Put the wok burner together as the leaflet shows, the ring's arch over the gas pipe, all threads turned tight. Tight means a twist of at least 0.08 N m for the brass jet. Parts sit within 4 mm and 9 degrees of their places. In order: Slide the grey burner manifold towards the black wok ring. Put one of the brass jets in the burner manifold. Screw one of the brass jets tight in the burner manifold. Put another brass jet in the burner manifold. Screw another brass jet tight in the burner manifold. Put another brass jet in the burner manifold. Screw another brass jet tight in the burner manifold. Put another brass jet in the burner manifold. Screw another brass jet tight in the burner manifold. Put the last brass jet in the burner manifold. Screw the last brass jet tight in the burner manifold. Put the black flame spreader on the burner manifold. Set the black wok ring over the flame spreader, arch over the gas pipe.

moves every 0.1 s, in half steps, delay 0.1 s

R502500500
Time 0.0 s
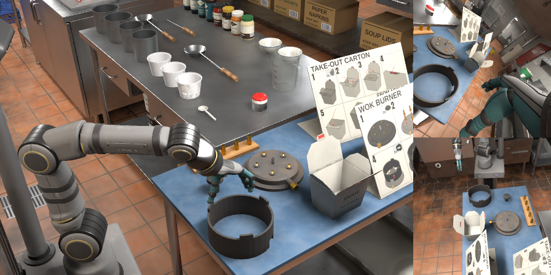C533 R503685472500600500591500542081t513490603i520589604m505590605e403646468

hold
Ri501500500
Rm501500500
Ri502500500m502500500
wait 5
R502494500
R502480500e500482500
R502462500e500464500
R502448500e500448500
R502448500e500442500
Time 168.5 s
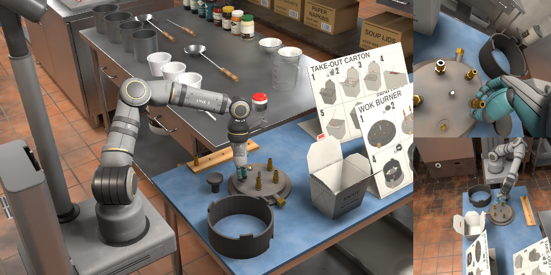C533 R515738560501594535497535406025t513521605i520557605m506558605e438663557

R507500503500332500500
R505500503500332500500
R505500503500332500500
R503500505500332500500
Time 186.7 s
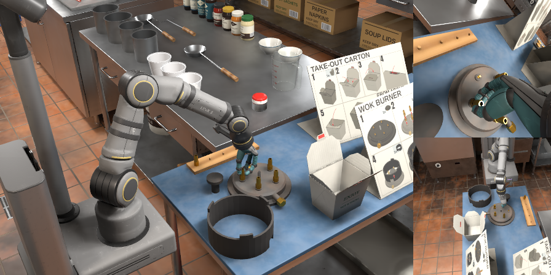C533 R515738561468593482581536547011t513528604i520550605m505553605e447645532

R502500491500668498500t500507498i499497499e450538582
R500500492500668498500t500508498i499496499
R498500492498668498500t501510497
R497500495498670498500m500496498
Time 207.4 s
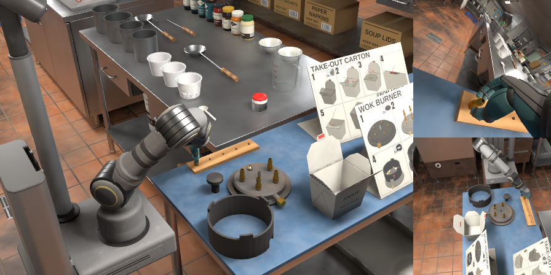C533 R477745591500600500491500600019t513524604i520556605m505555605e473655500

Rt499503500i500497500m500496500
Rt500503500m500496500
Rt500504500i500497501m500495500
Ri500497501m500495500
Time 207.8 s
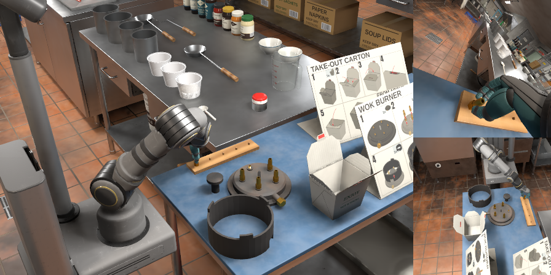C533 R477745591500600500491500600012t513527604i520553605m505550605e473655500

Rt500500501i500496500m501500500
Rt500499500i500494500m500501500
Rt500501500i500497500m500499500
R500490500t501506498i500498499m500496498
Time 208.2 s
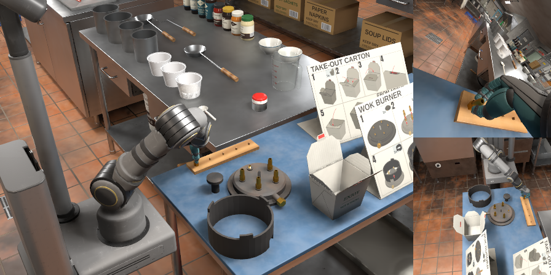C533 R477745591500600500491500600010t513527605i520550606m506549606e473655500

R502476498t501511497i499498498m500494498
R505448497498498500500t501509497m500496498
R517422494498492500500i499497499
R548410484498474500500i499496499
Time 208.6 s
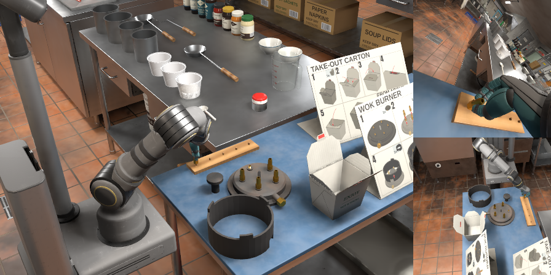C533 R477741591500600500491500600008t513529604i520551605m506548605e473655499

R584412472500454500500t500508498i499495499
R618428459500436500500t500509497i499494498m500496498
R639446450500426502500t500510497m500495498
R648460446500420502500
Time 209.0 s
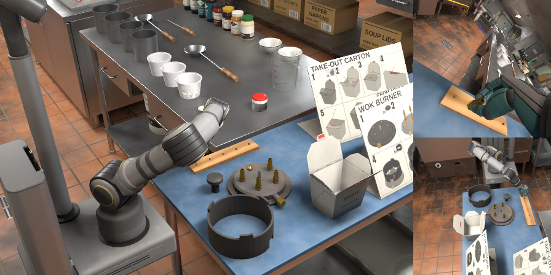C533 R489728587501600499469501595007t513529604i520550605m506548605e478662490

R648472446500418502500m499495498
R646492447500418500500
R635516451498424500500e535566605
R600544462498442500500e524552593
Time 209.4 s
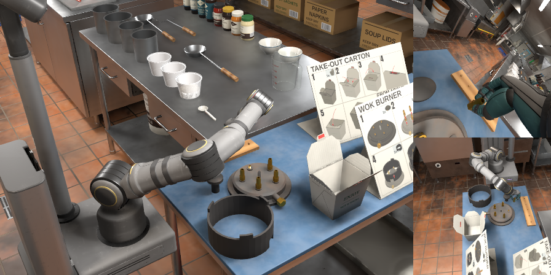C533 R512723579500600500432500574007t513529604i520550605m505547605e488678495

R562562477498462500500e512536567
R528560488e506518536
R511548496
R504528499
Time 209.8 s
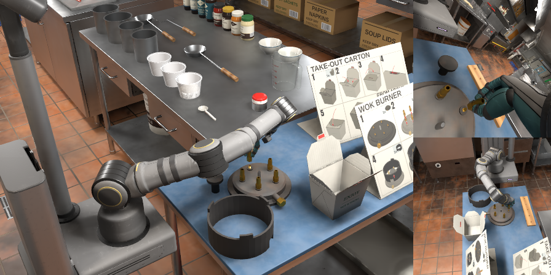C533 R522732575499600500419500558007t513529604i520550605m505547605e491685507

R502514500t501507498i499496499m500497499
hold
hold
hold
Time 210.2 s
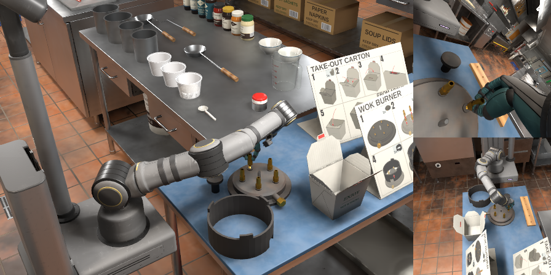C533 R522734575500600500418500558007t513529604i520551605m505548605e491685507

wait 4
R500502500502500502500
R498506502505500503500
R498510502
R498514502505500503500
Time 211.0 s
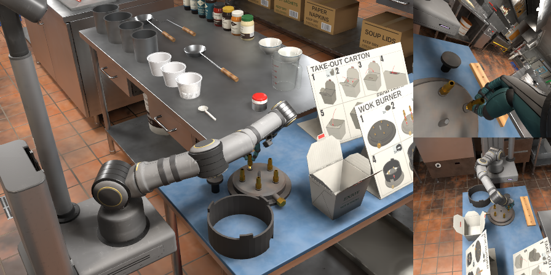C533 R522735575500600500418499558007t513529604i520551605m505548605e491686507

R500514500
R500512500
hold
R500504500
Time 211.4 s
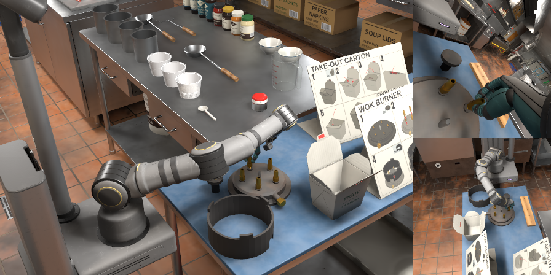C533 R522737576498600502418497558007t513529604i520551605m505548605e491687507

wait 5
R500502500
hold
hold
R500500500497532497500
R500500500492568493500t500509497i499495498m500496498
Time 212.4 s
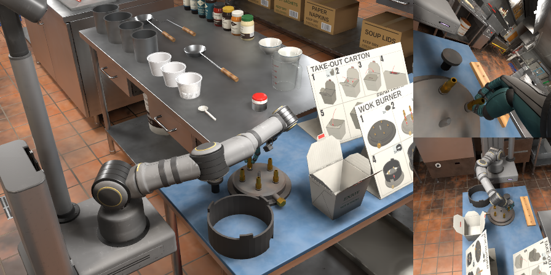C533 R522737576498600502418497558007t513529604i520550605m505547605e491687507

R498500500486612491500t500510497i499494498
R498500500482638492500t500509497e450392419
R498500500480654494500t500510497
R498502500481662496500
